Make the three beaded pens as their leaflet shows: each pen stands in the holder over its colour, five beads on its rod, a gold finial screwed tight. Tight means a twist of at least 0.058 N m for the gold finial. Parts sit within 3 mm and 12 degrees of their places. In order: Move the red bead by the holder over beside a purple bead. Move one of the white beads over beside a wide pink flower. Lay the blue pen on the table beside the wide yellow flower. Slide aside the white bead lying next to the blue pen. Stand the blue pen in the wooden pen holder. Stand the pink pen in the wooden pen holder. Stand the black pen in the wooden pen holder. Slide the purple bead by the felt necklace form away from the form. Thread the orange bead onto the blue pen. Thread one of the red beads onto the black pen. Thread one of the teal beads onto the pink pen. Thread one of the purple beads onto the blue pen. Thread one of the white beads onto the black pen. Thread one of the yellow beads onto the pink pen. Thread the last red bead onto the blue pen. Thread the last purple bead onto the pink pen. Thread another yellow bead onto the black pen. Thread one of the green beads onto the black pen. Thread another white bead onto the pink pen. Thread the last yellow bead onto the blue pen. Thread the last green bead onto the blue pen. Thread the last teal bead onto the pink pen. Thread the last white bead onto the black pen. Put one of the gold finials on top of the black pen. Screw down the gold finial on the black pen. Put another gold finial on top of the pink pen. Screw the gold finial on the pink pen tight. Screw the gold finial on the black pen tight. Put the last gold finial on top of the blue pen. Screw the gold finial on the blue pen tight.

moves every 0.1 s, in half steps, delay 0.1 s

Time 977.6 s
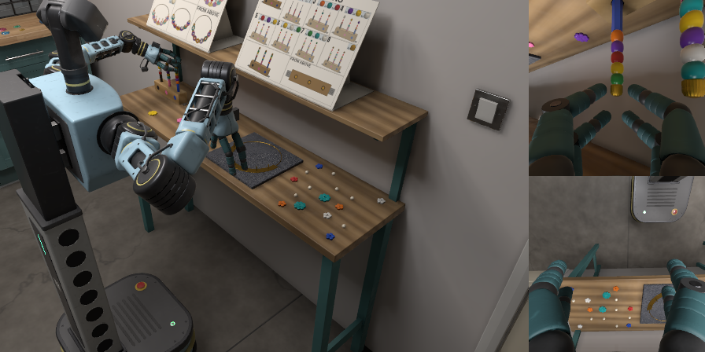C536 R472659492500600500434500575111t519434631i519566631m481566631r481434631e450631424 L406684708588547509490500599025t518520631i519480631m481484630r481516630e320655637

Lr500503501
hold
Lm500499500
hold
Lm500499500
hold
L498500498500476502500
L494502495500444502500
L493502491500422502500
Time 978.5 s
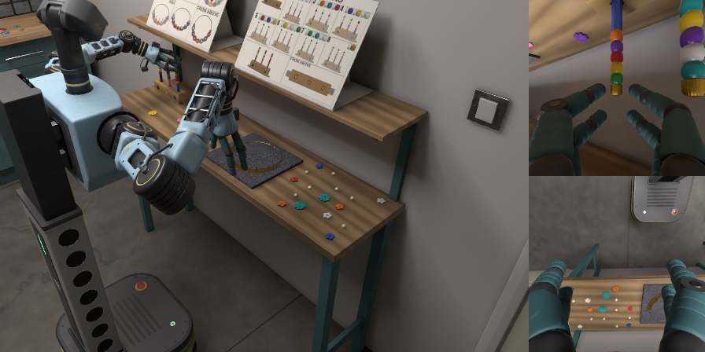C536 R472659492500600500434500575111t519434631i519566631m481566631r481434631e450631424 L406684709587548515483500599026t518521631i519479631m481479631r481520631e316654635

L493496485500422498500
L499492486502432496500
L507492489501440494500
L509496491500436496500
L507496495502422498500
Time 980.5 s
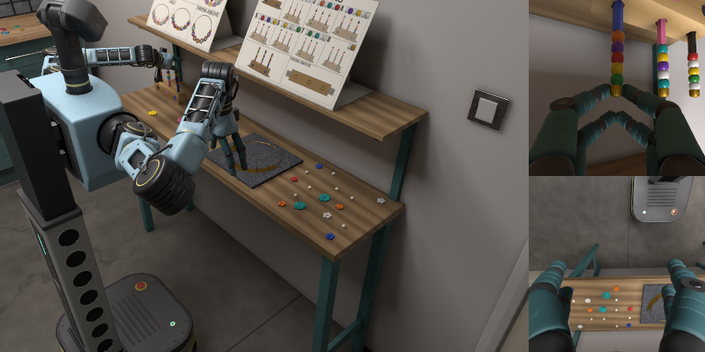C536 R472659492500600500434500575111t519434631i519566631m481566631r481434631e450631424 L406685709547549574416500554007t518511631i519488631m481493629r481505629e311651633

L494496499500568498500
L492494501500564496500
L492494503500560496500
L494494503502562496500t500492497i500512496m500505498r500495498
L498494504502570496500t500493497i500511496
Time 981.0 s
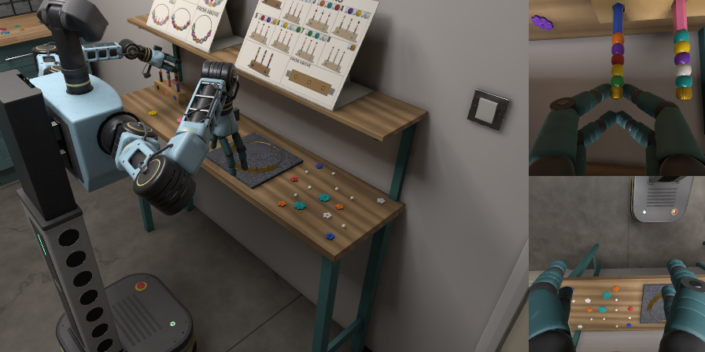C536 R472659492500600500434500575111t519434631i519566631m481566631r481434631e450631424 L406685709573549547446500584007t519510631i519488631m481493629r481505629e308650632

L500492504502580496500t500494497m500504498r500496498
L502492500501566494500t500496498i500511496m500503499r500497499
Lt500497499i500509496m500502499r500498499
Lt500499500i500503499m500501500r500499500
Lt500501500i500498500m500499500r500501500
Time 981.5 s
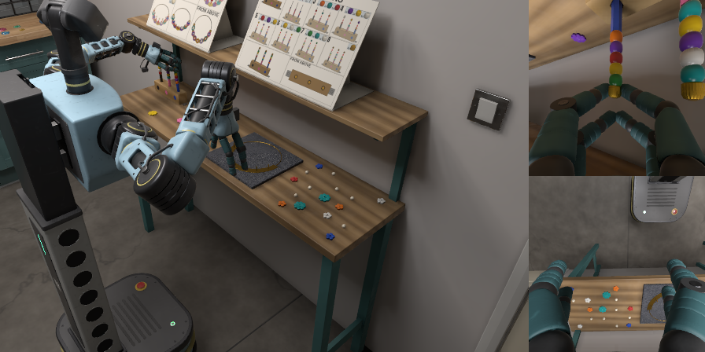C536 R472659492500600500434500575111t519434631i519566631m481566631r481434631e450632424 L406684709587548511487501599007t518510631i519487632m481492629r481506629e320655636

Lt500502500i500496500m500497500r500503500
Lt500504500i500495500m500495500r500505500
Lt500510500i500491500m500491501r500511501
Li500495499m500491501r500511501
L498498498t500506500m500493501r500509501
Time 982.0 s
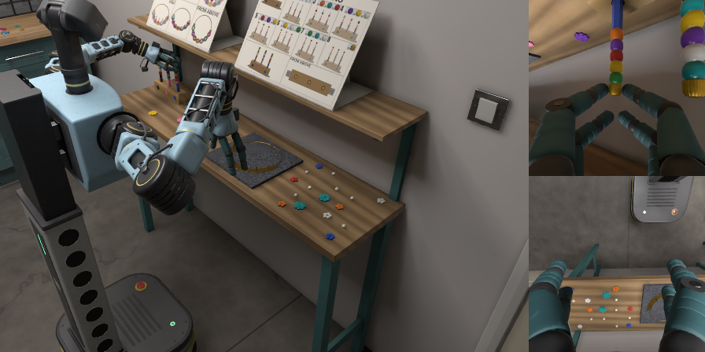C536 R472659492500600500434500575111t519434631i519566631m481566631r481434631e450631424 L406684708588547509489501599018t519515631i519481632m481487629r481511629e320655637

Lm500495501
Lr500503501
hold
hold
L492500495502466502500
L487502493502432504500
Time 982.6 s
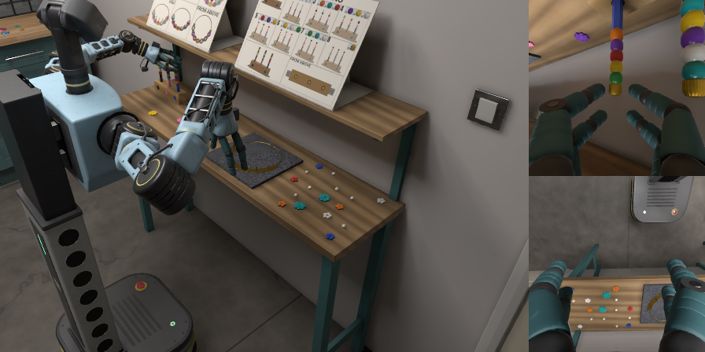C536 R472659492500600500434500575111t519434631i519566631m481566631r481434631e450632424 L406684709588547510489501599026t519521631i519479631m481480631r481520631e319654636

L485500486502418500500
L492494483502426496500
L502492484503438494500
L507494489500442496500
L507496493500432498500
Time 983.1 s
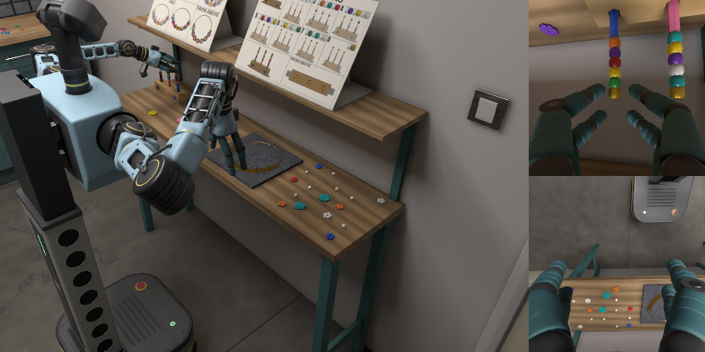C536 R472659492500600500434500575111t519434631i519566631m481566631r481434631e451632424 L404685708573549548445499584026t519521631i519479631m481479631r481520631e307650631

L504494496502416498500
L504490500504400496500e563518531
L503486506506388497500
L503486506508398497500t500495500i500504500m500505500r500495500
L502490502506430499500
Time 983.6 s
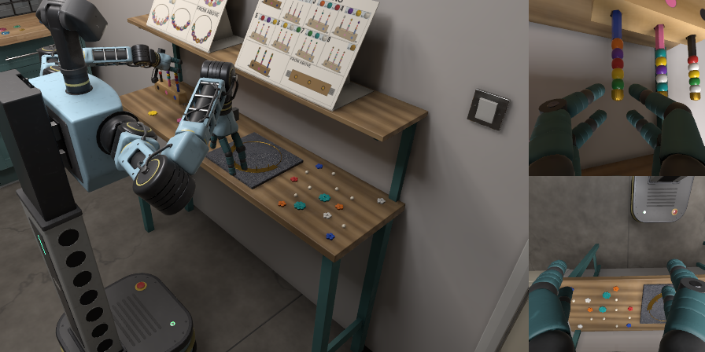C536 R472659492500600500434500575111t519434631i519566631m481566631r481434631e451631424 L404685708535549580409500540027t519521631i519479631m481479631r481520631e315652635

Lt500495500i500504500r500495500
Lt500495500i500504500m500505500r500495500
Lt500495500i500504500m500505500r500495500
Lt500495500i500504500r500495500
Li500504500m500504500
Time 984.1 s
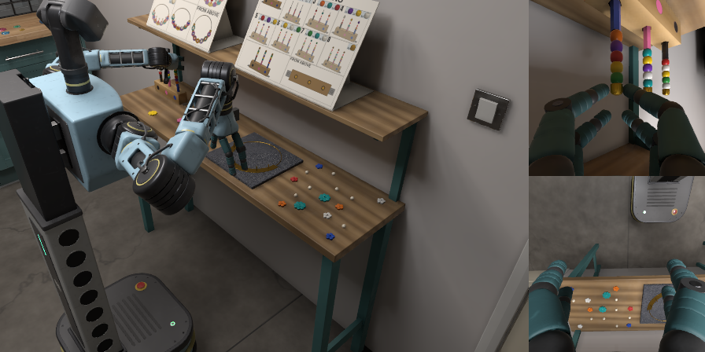C536 R472659492500600500434500575111t519434631i519566631m481566631r481434631e450631424 L404684709510547588401500511012t519513631i519485631m481487631r481513631e325655638

Lt500499499i500502499m500501499r500498499
Lt500496498i500507498m500506498r500494498
Lt500493496i500511495m500510495r500490495
L498500500500514500500t500492497i500512495m500511496r500489495
L498500500500542500500t500492497i500512495
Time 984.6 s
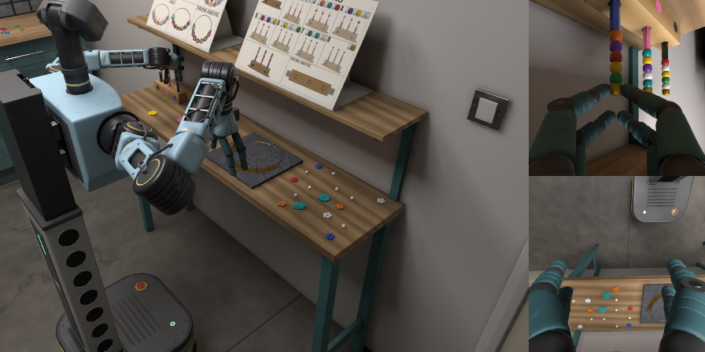C536 R472659492500600500434500575111t519434631i519566631m481566631r481434631e450631424 L404684709510547588401500511009t519511631i519486631m481493629r481507629e326655638

L498500500498570500500m500507497
L496502500498588500500
L496502500498590500500i500512495
L496500500500582498500
L498498502500574498500
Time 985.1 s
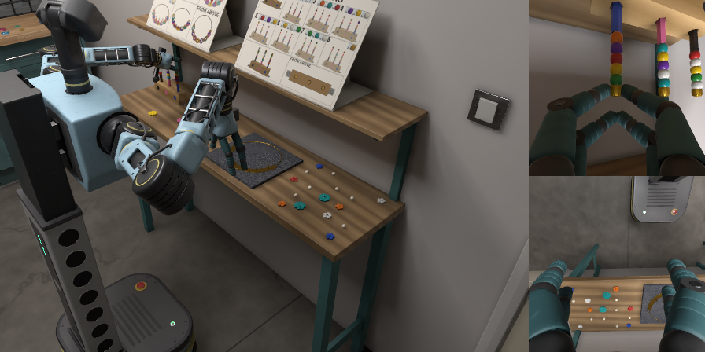C536 R472659492500600500434500575111t519434631i519566631m481566631r481434631e450631424 L405684708545548575415499552008t518511630i519486630m481494629r481506629e312651634

L498496504500568496500
L495496506502562496500
L495494506502560496500
L497494506502562496500
L502494504500574496500
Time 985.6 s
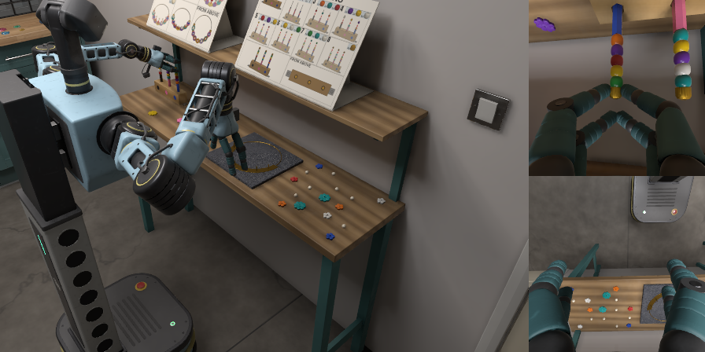C536 R472659492500600500434500575111t519434631i519566631m481566631r481434631e450631424 L405685709575549545448500586008t518511630i519486630m481494629r481506629e308650632

L504494502500578496500
L504492498501560494500
Lt500495499i500509497m500504498r500495498
L500494496t500499500i500502500m500501500r500499500
Lt500502500i500499500m500498500r500502500
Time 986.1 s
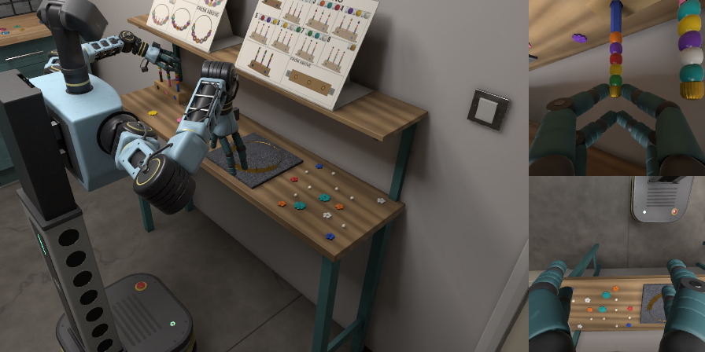C536 R472659492500600500434500575111t519434631i519566631m481566631r481434631e450631424 L406684709587548510489501599009t519510630i519485631m481494629r481506629e320654637

Lt500504500i500497500m500496500r500504500
Lt500507499i500494499m500492500r500508500
Lt500509500i500492500m500490501r500511501
Lt500506500i500496500m500491501r500510501
Li500499500m500493501r500507501
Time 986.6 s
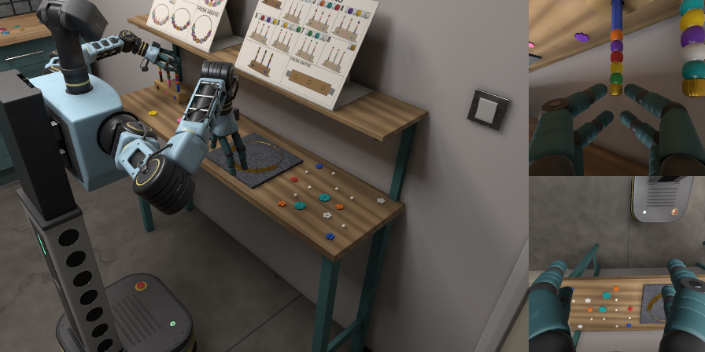C536 R472659492500600500434500575111t519434631i519566631m481566631r481434631e450631424 L406684708588547508490500600022t519518630i519480631m481487629r481513630e321654637

Li500501500m500496501r500504501
hold
hold
L496500496502468500500
L491502493502434502500m500499500
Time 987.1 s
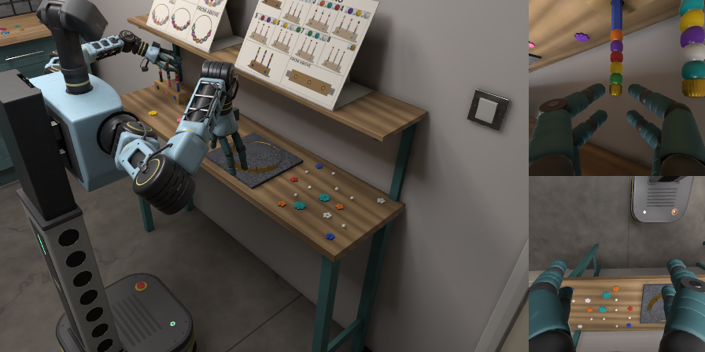C536 R472659492500600500434500575111t519434631i519566631m481566631r481434631e450631424 L406684709587547512487500599026t519520631i519479631m481480631r481520631e319654636

L489500489502418500500
L493494485502424496500
L502492484503436494500
L507492489500442496500
L507496493500436498500
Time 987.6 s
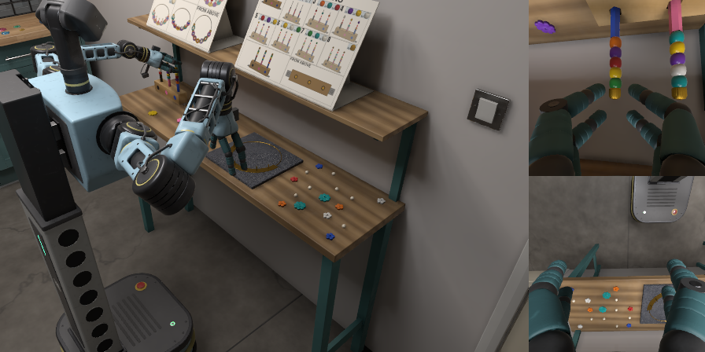C536 R472659492500600500434500575111t519434631i519566631m481566631r481434631e451631424 L405685708570549553440499580026t519520631i519479631m481479631r481520631e307649631

L504494496502418498500
L502490500504400496500
L505486507506386497500e602530541
L505486507506394497500t500496500i500505500m500504500r500495500e619538538
L504490502506426499500
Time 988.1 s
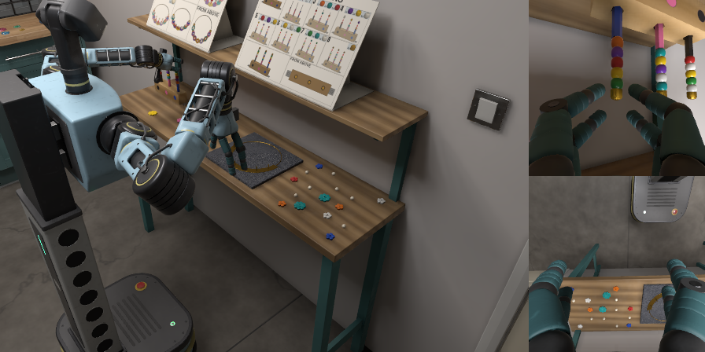C536 R472659492500600500434500575111t519434631i519566631m481566631r481434631e451631424 L405684709524548584404500527024t519520631i519480631m481480631r481520631e320654637

Lm500504500r500495500
L494498497t500496500i500505500m500504500r500495500
L494498497500494500500i500505500m500504500r500495500
Lt500496500m500504500r500495500
L498500500t500496500i500505500m500504500
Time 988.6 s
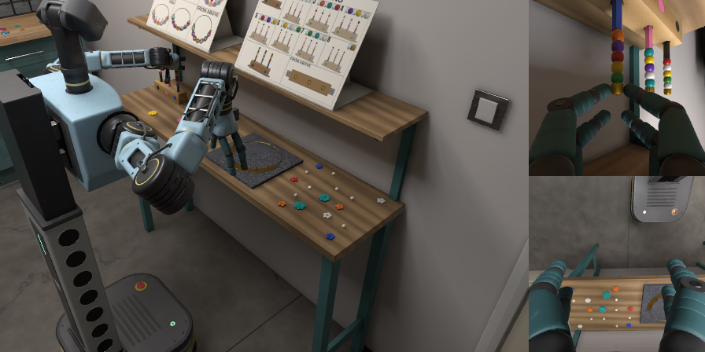C536 R472659492500600500434500575111t519434631i519566631m481566631r481434631e450631424 L405684709510546588401500511013t519515631i519486631m481485631r481513631e326656638

Lt500501500i500499500m500504500
L498500500500510500500t500499499i500505498m500503499r500497498
L496500500500538500500t500495498i500510496m500506497r500492497
L494500499500568500500t500491497i500514494m500510495r500488495
L492500497498588500500
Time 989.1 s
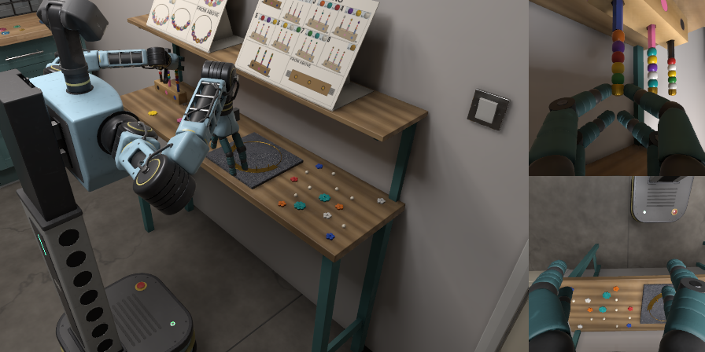C536 R472659492499600500434500575111t519434631i519566631m481566631r481434631e450631424 L405684709519547586402500521010t519514630i519488631m481491629r481506629e324655638

L492500497498592500500i500513495
L494500497500584500500
L496500500500574498500
L496498502500568498500
L493496505500562496500
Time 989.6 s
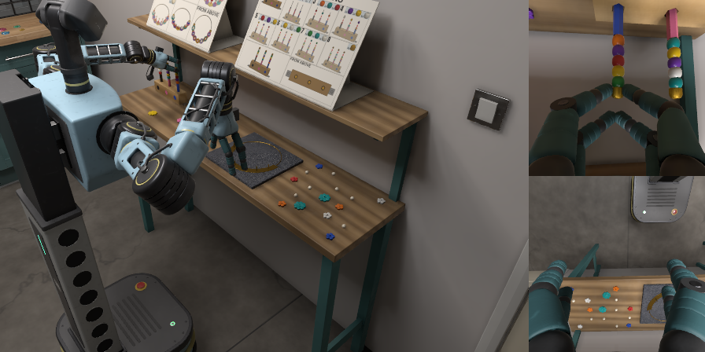C536 R472659492500600500434500575111t519434631i519566631m481566631r481434631e450631424 L406685708562549561430500572008t519512630i519489631m481492629r481504629e309650632

L495492508502560496500t500493498m500508497r500493497
L497492506502560496500t500497499i500503499m500503499r500497499
L503492506502570496500
L505492507503578494500r500497499
L508490503503562492500
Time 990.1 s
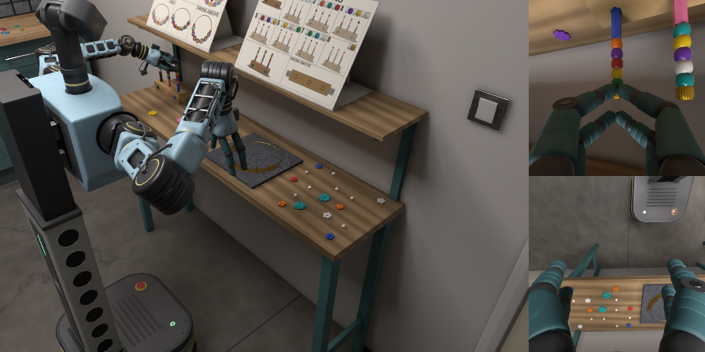C536 R472659492500600500434500575111t519434631i519566631m481566631r481434631e450631424 L405685709584550523473500596000t519508629i519491630m481492629r481505629e314653634

L508492499503538492500t500501500m500502499r500498499
Lt500501500i500502499m500501499r500499499
Li500500499m500499500r500501500
L506494497t500503501i500498500m500497500r500503500
Lt499506501i500496500m500495500r500505500
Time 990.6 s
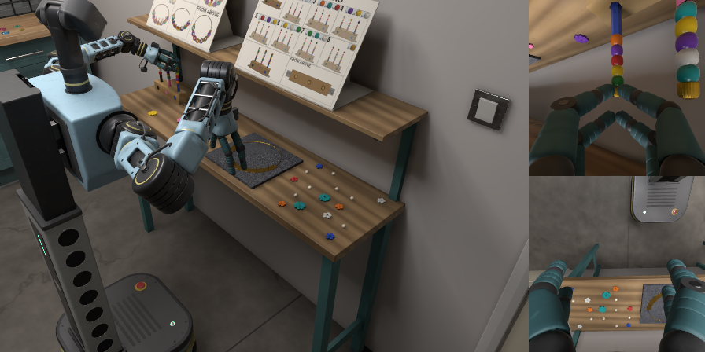C536 R472659492500600500434500575111t519434631i519566631m481566631r481434631e450631424 L405684709588547509489500599003t519508628i519490630m481491629r481506629e320655636

Lt499512502i500490500m500491501r500512501
Lt499513502i500489501m500491502r500512502
hold
Lt500503501i500497501m500496501r500505501
Lt500499500r500503500
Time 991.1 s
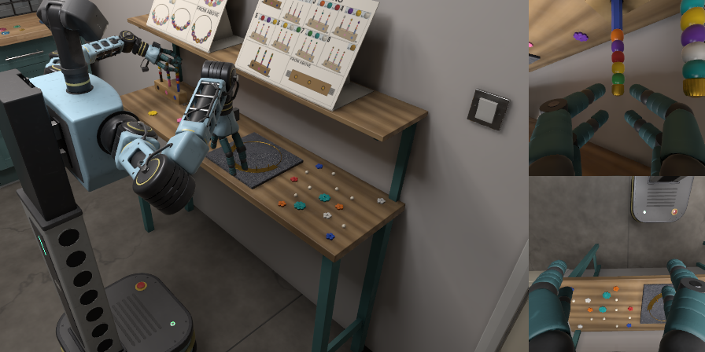C536 R472659492500600500434500575111t519434631i519566631m481566631r481434631e450631424 L406684708588547509490500599028t518523631i519478631m481481631r481518631e320655637

Li500501500m500498500
hold
hold
L498500498500470502500
L496500498498440504500
L495500493498422502500
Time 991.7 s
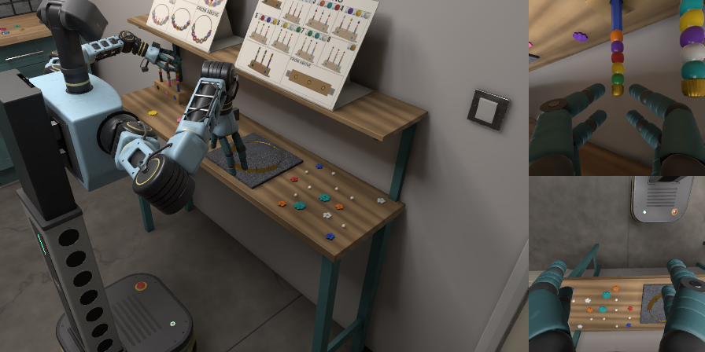C536 R472659492500600500434500575111t519434631i519566631m481566631r481434631e450631424 L406684709587547512486500599027t518521631i519479631m481479631r481520631e319655636

L495494487500424498500
L501494486502434496500
L505492488503440494500
L507494493500440496500
L508496499500420498500
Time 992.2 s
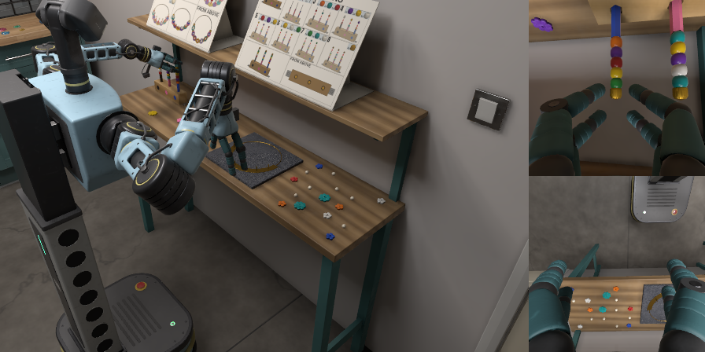C536 R472659492500600500434500575111t519434631i519566631m481566631r481434631e450631424 L405685708568549555437500578026t518521631i519479631m481479631r481521631e308650632

L508492505502402498500e565516531
L505486507506414497500
hold
hold
hold
